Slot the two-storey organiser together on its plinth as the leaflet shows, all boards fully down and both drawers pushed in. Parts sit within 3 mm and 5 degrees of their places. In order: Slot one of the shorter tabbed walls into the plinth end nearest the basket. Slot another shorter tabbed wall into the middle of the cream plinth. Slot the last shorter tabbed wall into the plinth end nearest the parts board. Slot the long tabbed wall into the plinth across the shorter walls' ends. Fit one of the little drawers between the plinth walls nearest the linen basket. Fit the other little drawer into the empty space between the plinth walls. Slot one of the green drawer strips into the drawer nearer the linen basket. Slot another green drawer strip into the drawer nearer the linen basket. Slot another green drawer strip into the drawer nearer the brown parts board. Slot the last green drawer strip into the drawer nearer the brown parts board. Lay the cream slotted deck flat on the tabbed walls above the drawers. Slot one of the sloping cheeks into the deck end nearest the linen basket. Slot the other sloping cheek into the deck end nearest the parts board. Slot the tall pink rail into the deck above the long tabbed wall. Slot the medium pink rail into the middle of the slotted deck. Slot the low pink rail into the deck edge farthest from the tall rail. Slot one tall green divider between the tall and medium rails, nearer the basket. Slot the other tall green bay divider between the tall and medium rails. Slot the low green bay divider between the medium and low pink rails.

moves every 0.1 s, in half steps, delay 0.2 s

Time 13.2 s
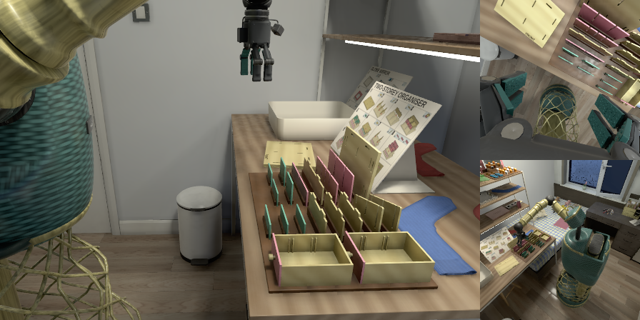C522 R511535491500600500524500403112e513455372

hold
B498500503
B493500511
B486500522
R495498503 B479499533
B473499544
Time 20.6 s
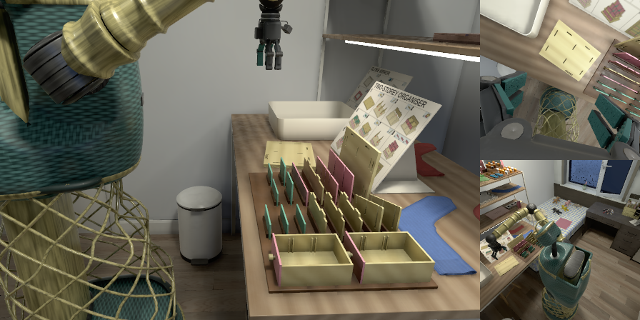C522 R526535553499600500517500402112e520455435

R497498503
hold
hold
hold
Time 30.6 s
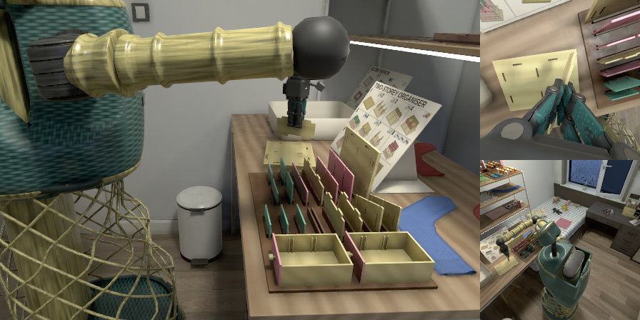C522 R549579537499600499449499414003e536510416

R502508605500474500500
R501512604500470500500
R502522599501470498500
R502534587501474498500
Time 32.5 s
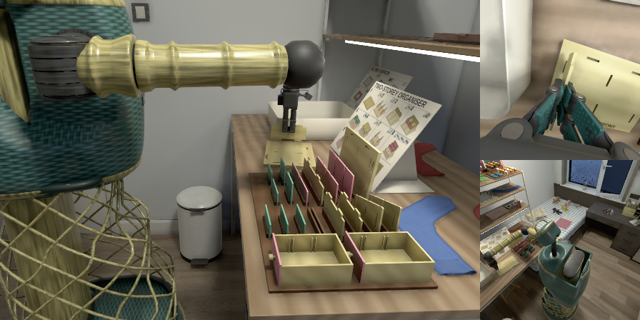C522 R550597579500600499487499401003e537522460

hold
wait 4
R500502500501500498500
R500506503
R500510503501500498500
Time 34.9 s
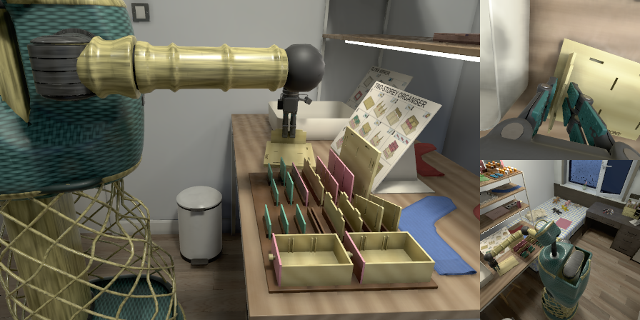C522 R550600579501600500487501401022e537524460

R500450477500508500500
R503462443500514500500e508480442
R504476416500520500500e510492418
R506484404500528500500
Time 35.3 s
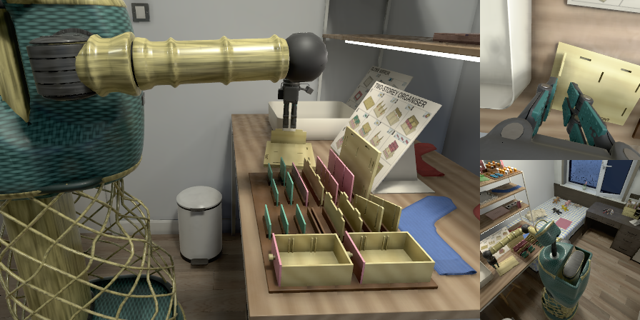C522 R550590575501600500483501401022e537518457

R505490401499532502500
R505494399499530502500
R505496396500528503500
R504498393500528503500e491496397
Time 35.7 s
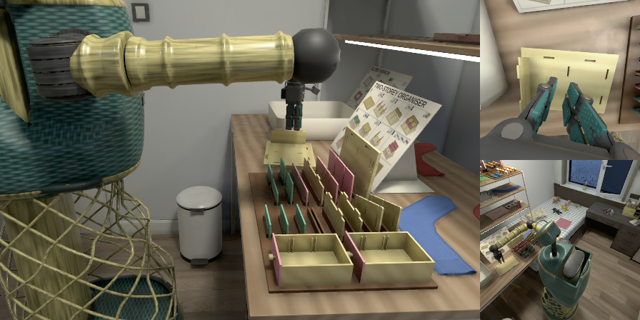C522 R551586554502600500463501407022e539516437

R506498394499528502500e487498399
R505498396499526502500e483498401
R505496396499526502500e479498403
R506498394499526502500e474498405
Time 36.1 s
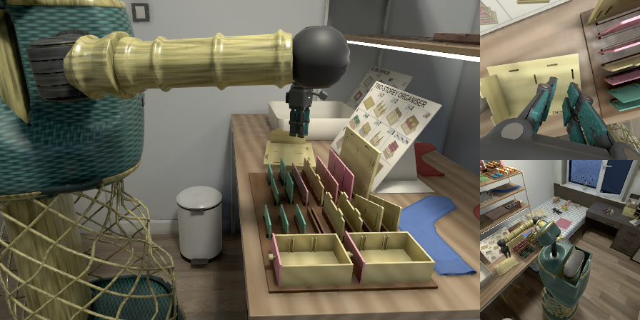C522 R552586530501600501445501417022e536514414

R505498396499526502500e470500406
R505498396499526502500
R505496396498526499500
R505496396498526499500
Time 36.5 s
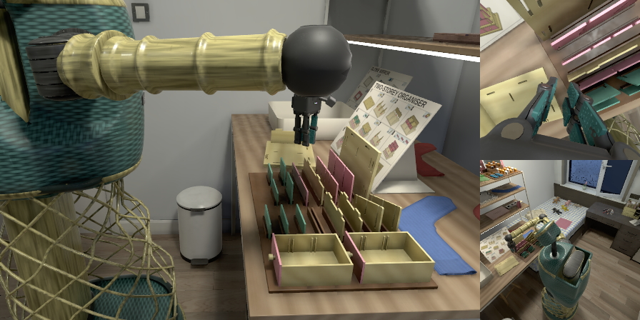C522 R553585507500600500429501430022e530514392

R505498396499526502500e454504411
R505498396499526502500e452508417
R505498396499526502500e447504419
R505496396499526502500e445504422
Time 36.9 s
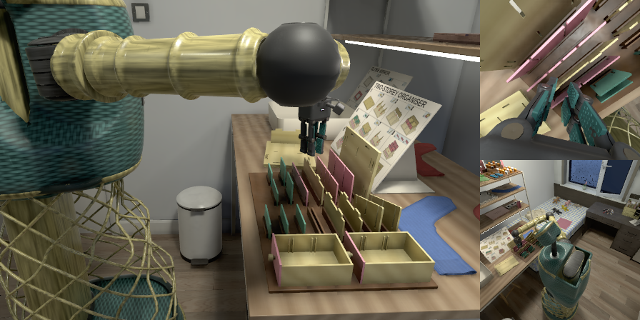C522 R554585481501600500415501447022e517514366

R506496397499526502500
R505496396500526500500
R505498396498528499500
R505498396497530500500
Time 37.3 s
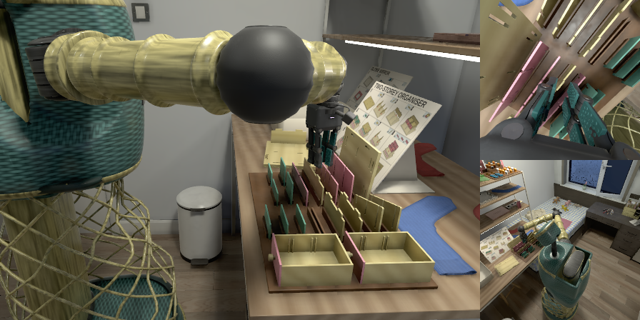C522 R555584457500600500406500465022e504514349

R505500401499530502500e439510442
R505502409500530500500e439516445
R503508420500526500500
R503518436497516500500
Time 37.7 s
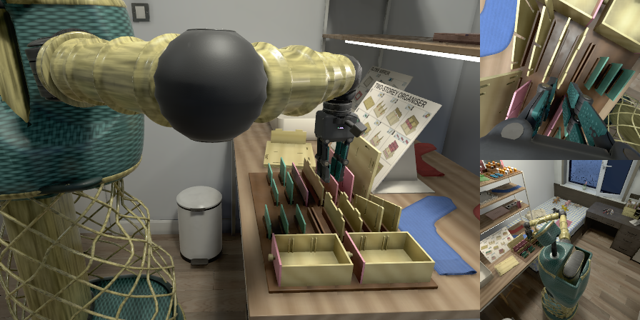C522 R556584435500600500401500488022e489516335

R502526460497508500500
R501528486
R501522498
R499510502
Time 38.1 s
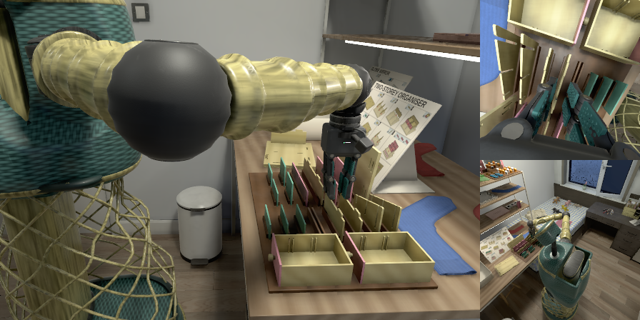C522 R556588426500600499400500496022e484517331

hold
hold
hold
hold
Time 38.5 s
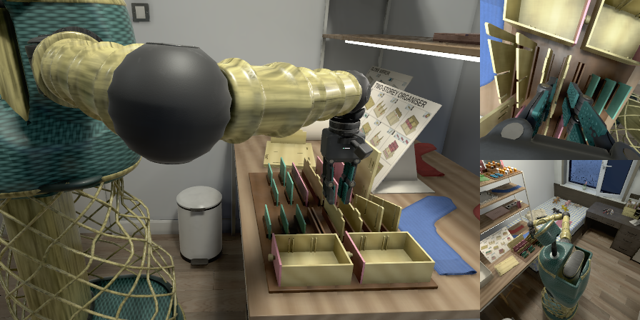C522 R556591425500600499400500496022e484518331

hold
hold
R500498503
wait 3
R499512502
R500524503
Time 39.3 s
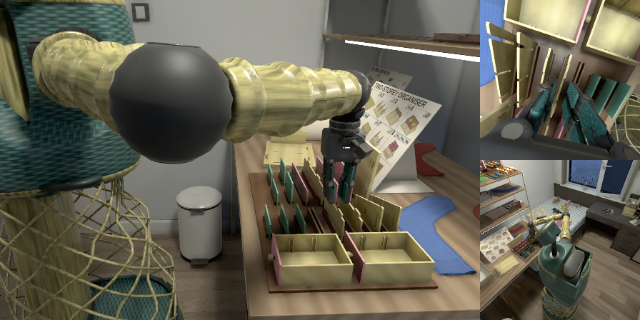C522 R556590426500600499400500496022e484518331

R500534503
R500536503
R500532500
R500526500
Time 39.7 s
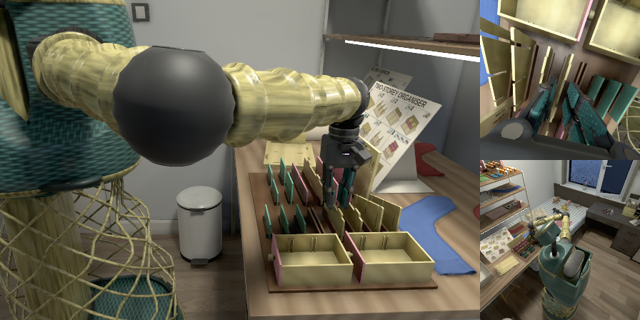C522 R557595426500600499400500496022e485519332

R499514502
hold
R500498500
R500498500500500500478
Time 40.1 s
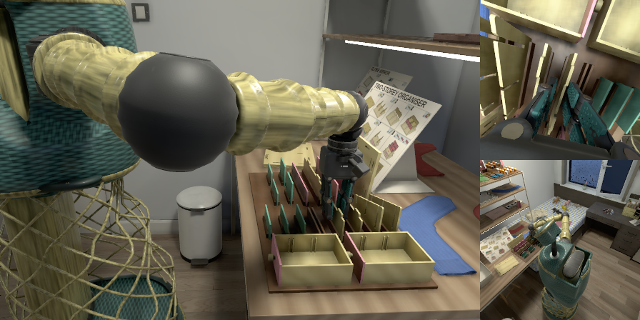C522 R557601426500600499400500496022e485521332

hold
hold
hold
hold
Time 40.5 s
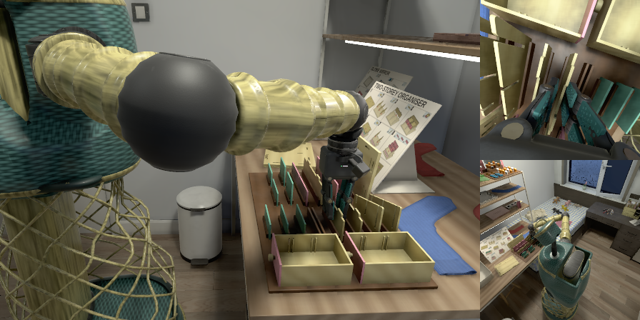C522 R557601426500600499400499496003e485521332

hold
hold
hold
R499482502
R499460502500498500500
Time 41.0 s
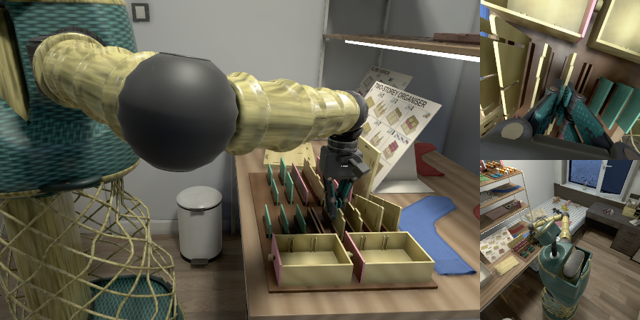C522 R557601426500600499400499496003e485521332

R497438503500492500500
R498428509500484500500e497486497
R496426533500474500500
R495434563500466500500
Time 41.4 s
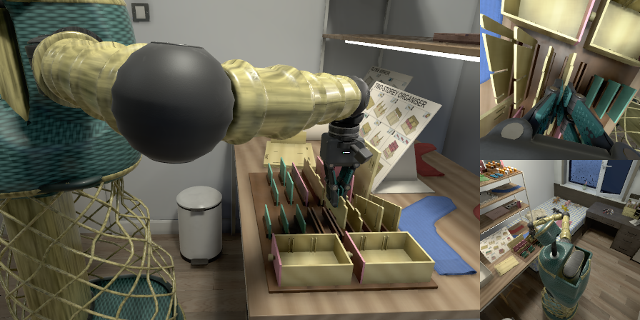C522 R556591426500600499400500492003e484518331

R493458587499466502500
R491484603499470502500
R490498608500472500500e570494567
R490498608501472498500e565500566
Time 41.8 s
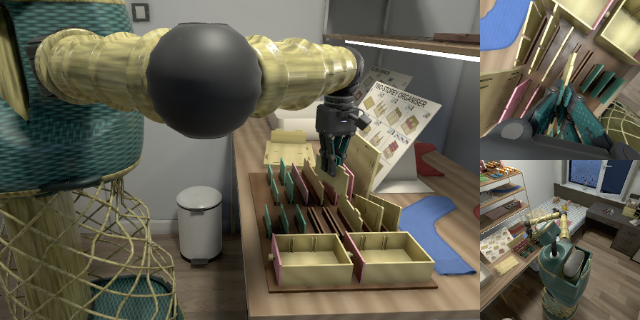C522 R555579444500600499406499466003e495513341

R490500608501472498500
R490500608500472500500
R490500608500472500500
R490498608502472501500e557496582
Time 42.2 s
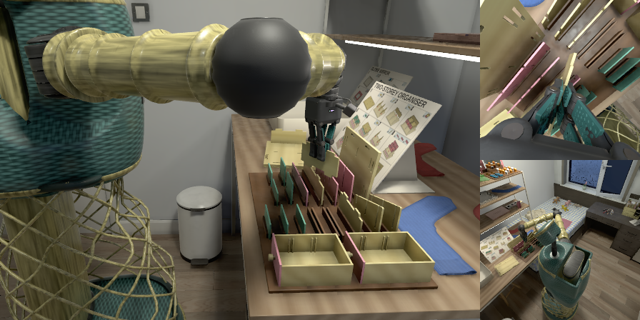C522 R553580468500600499416499446003e510512356

R490500608502472501500e554502585
R490500608501472498500e550502584
R491498609501472498500e548502590
R490498608501472498500
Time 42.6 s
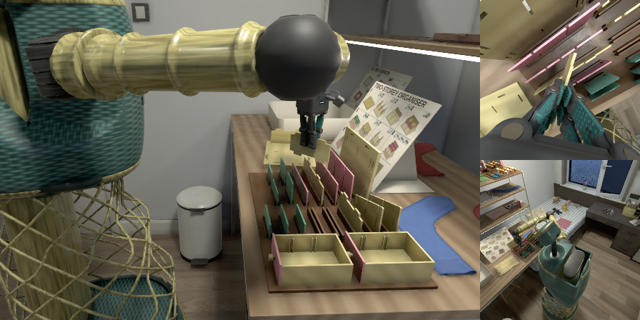C522 R551580492500600499429499429003e523511376

R491500606501472498500
R491500606500472500500
R490498608500472500500e530502599
R490498608501472498500e526508598
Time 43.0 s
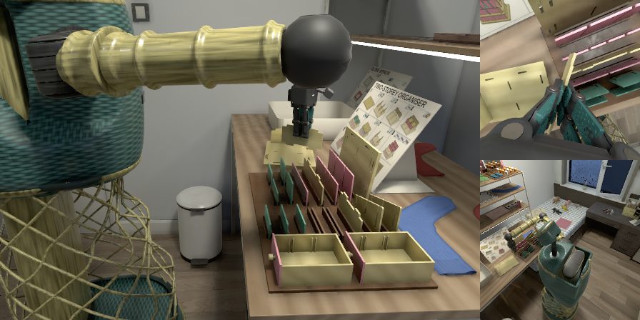C522 R550580515500600499446499416003e532510397

R488500606503472500500
R490502605503470500500
R490518598501468498500
R493534587501468498500e509524587
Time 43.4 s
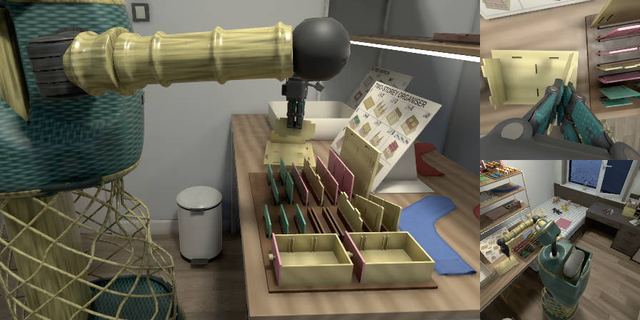C522 R548579536500600499463500407003e536511414

R496550556500474500500e506536556
R498554524500480500500
R499546504501488498500
R500536500
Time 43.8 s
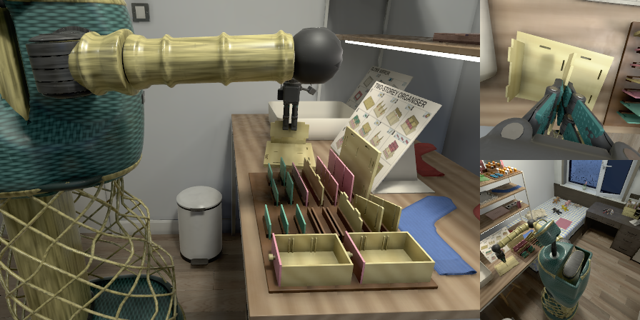C522 R547588552500600499484499401003e538515432

R501530498
R500526500
R500514500
hold
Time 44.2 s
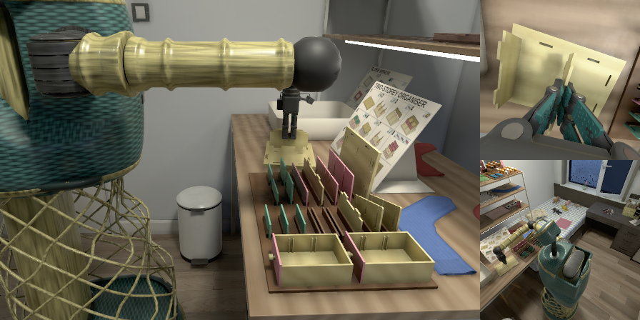C522 R547596552501600499488500401003e539520433

hold
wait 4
R501500498
hold
hold
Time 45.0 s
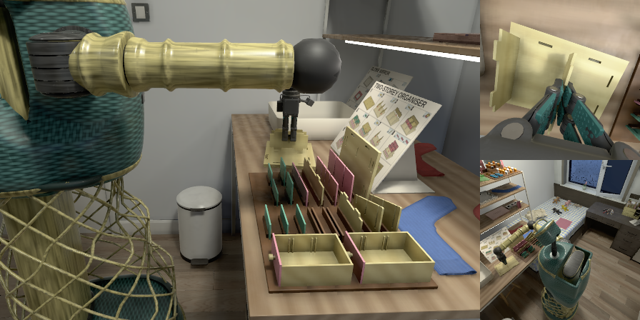C522 R547597552501600500488500401003e539521433

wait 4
R498502499
R498506499502500501500
R500508500503500500500
R500510500
R498510499
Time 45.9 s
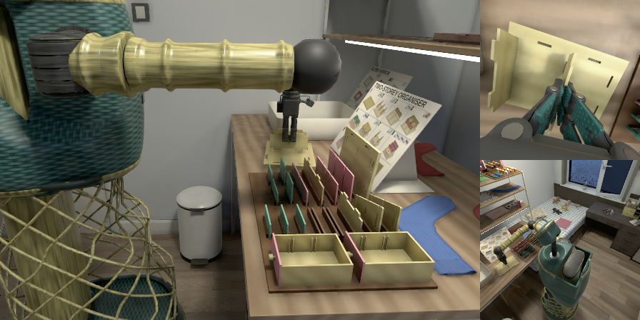C522 R547598552500600500488500401003e539521433

R497510500
R500510500
R500512500
R500508500
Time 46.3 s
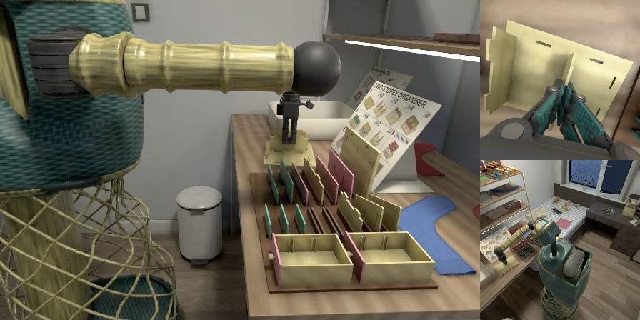C522 R547600552501600501488501401003e539522432

hold
hold
R499500502500500500516
hold
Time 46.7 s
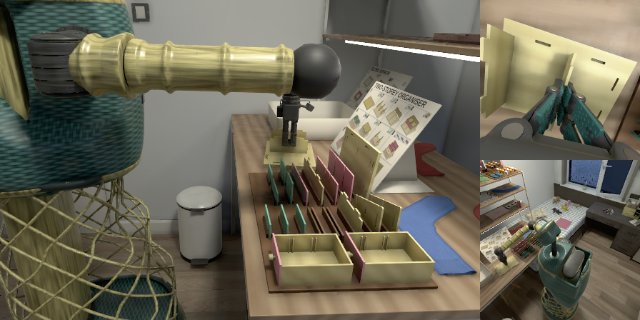C522 R547602552501600501487501401003e539523433

hold
R500500500
R500498500
R500482500
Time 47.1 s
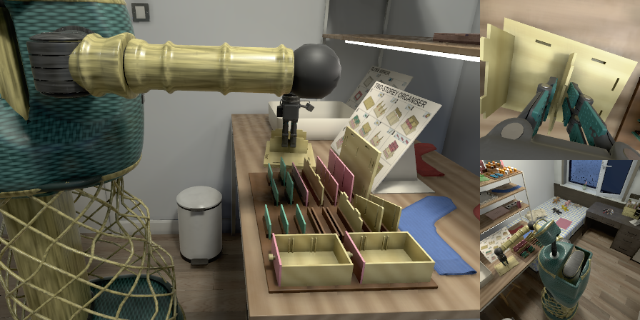C522 R547602552501600501487501401022e539523433

R500464500
R500450497500502500500e500478497
R500446487500504500500e500478487
R506452461500512500500e497478462
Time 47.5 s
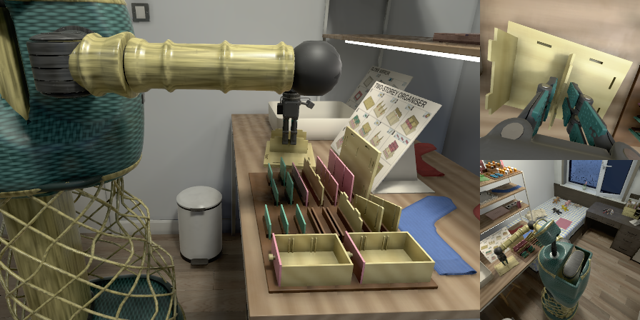C522 R547598552501600501487501401022e539521432

R510468434500520500500e495480434
R513484418499526502500e492494421
R515486415499532502500
R515494409499536502500
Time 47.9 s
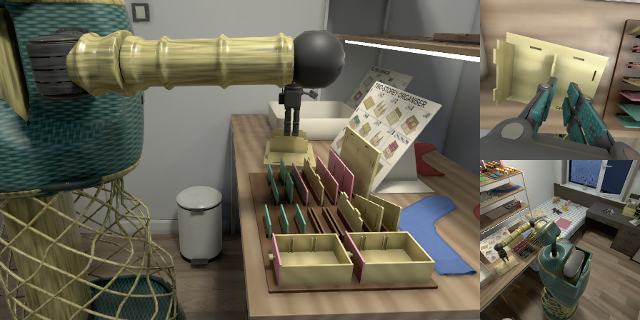C522 R548588544501600501479501402022e538517424

R517494400500536500500
R518494396500534500500
R516496395499532502500e470502401
R518496396499532502500e468504410
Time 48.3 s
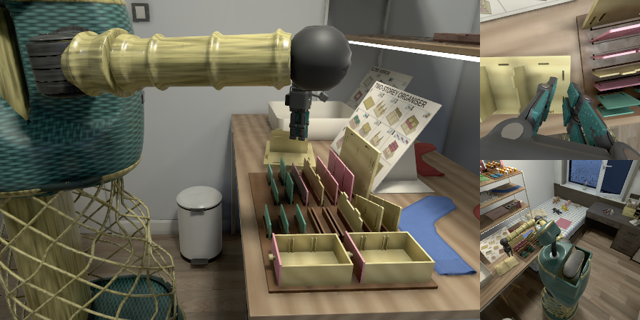C522 R551586523501600501454501411022e534514404

R518496396499532502500e463500409
R518496396500530500500e459496410
R516498395499530502500e457500416
R518496396499532502500e455502419
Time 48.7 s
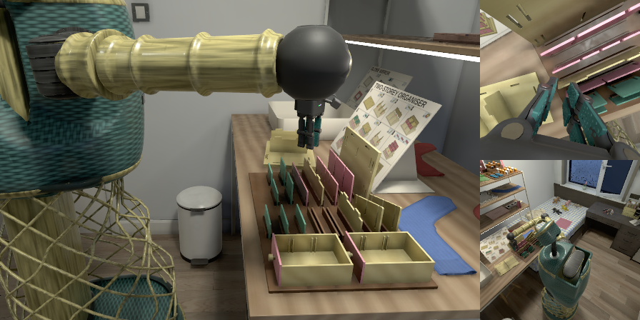C522 R555585497500600501432501427022e524514378

R518496396498532499500e452502423
R515496396498532499500
R515496396499532502500
R518496396499532502500
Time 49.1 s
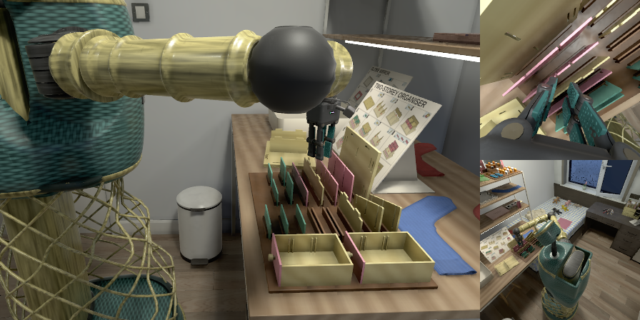C522 R559585476501600500418501443022e516514364

R518498396499532502500e443506433
R515498399499534502500e445510440
R516498405498534499500e449508448
R515500415498534499500
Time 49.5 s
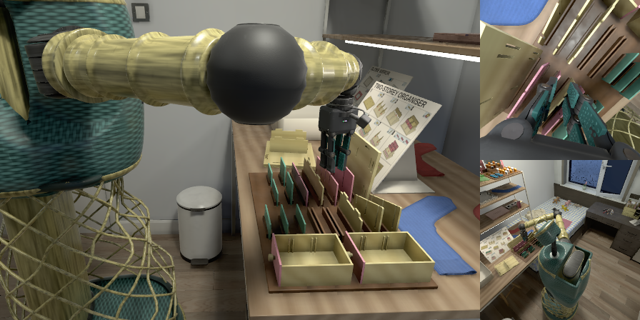C522 R562584450500600500405500468022e500515345

R512506425500532500500
R509512435499522502500
R509520448497512500500
R506526471498506499500
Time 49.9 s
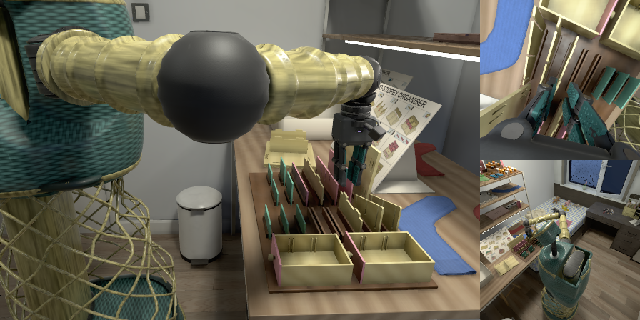C522 R565584433500600500400500490022e492516338

R501526493
R499516502
R499506502
hold
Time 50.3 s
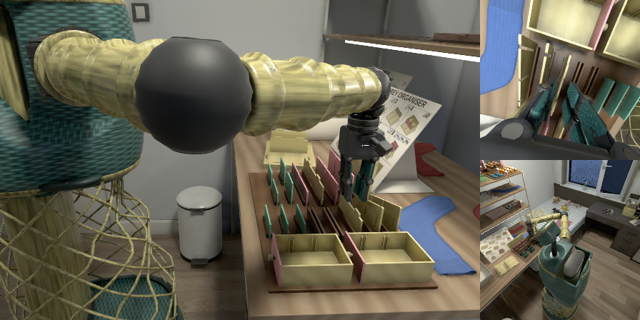C522 R566590426500600500400500496022e489517335

hold
hold
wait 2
R500498503
hold
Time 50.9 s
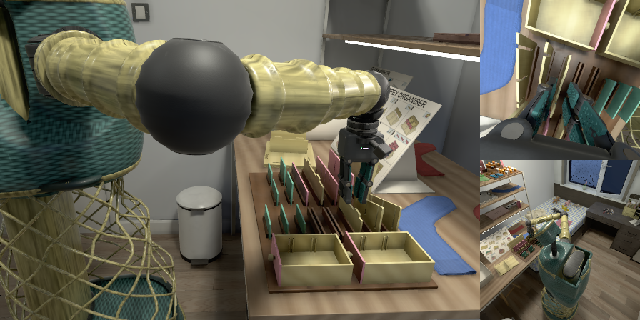C522 R566591426500600499400500496022e489517335

hold
hold
R499512502
R500524503
R500534503
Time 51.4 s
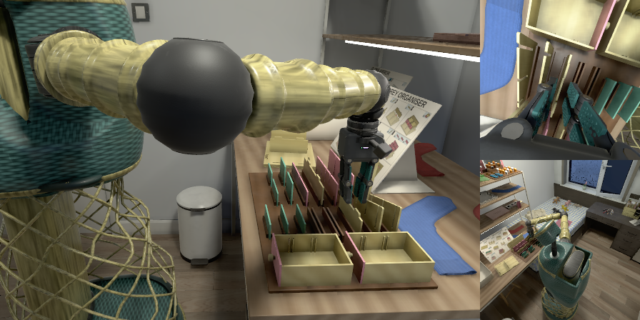C522 R566590426500600499400500496022e489517335

R502536501
R500532500e503514503
R497526500e502514501
R499514502e502508501
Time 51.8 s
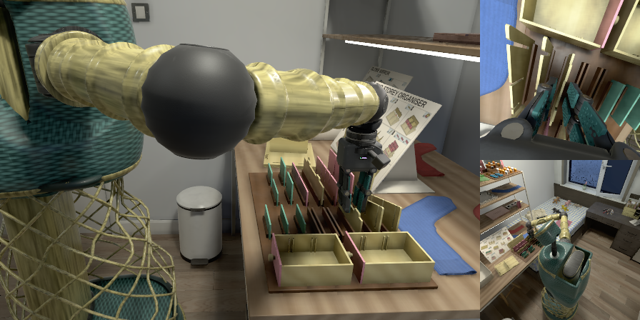C522 R566597426500600499400500496022e490519336

hold
hold
R499500502500500500478
hold
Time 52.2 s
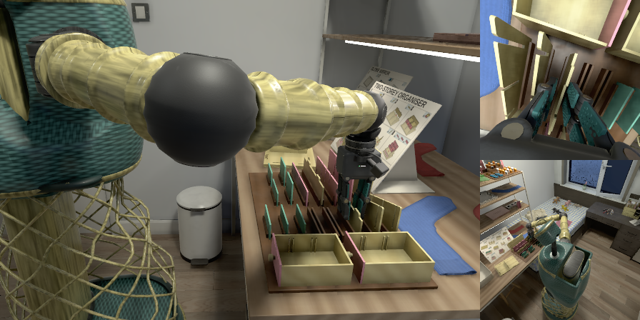C522 R566601426500600499400500496022e490521336

hold
R500498500
hold
hold
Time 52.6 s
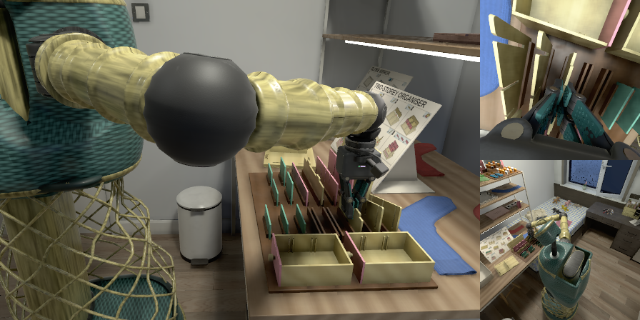C522 R566601426500600499400500496003e490521336

hold
R499480502
R499460502500498500500
R497438503500490500500
R497426510500480500500
R493426528500470500500
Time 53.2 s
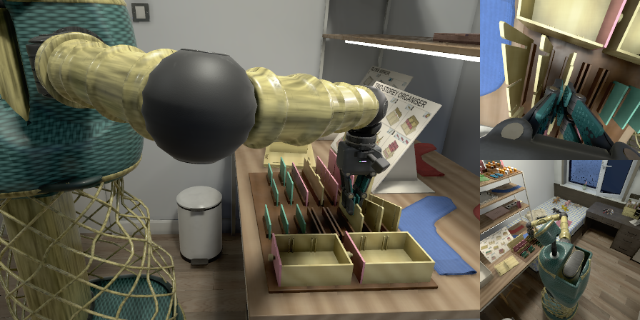C522 R566597426500600500400500496003e490519336

R487436551499464502500e524482522
R481460577499464502500e539490534
R477484598500464500500e550494546
R476494606500464500500e555494553
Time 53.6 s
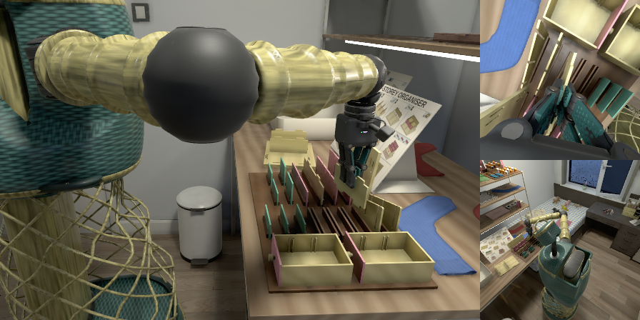C522 R565582432500600500403500475003e492514337

R474500608500466500500
R474500608500466500500
R473500607500466500500
R473498607502466501500e553496568
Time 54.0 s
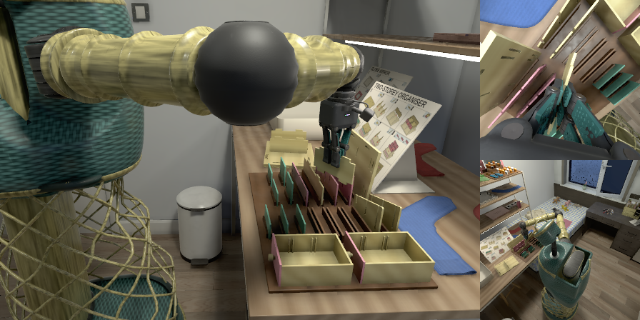C522 R560579454500600499413499450003e504513349

R474498608502466501500e553504574
R474500608500466500500
R474500608501466498500
R473500607501466498500
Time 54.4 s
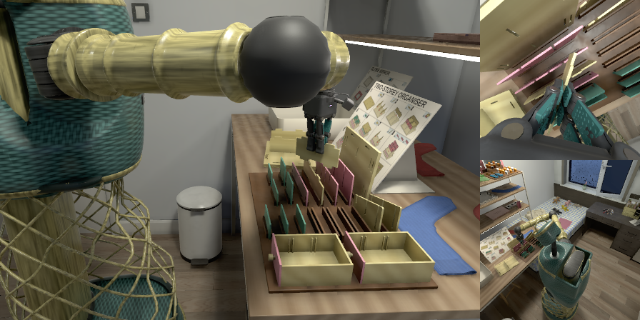C522 R554579478500600499430499429003e516512365

R473498607502466501500e542502585
R474498608502464501500e539506588
R477504605500464500500e537506594
R478516593501464498500
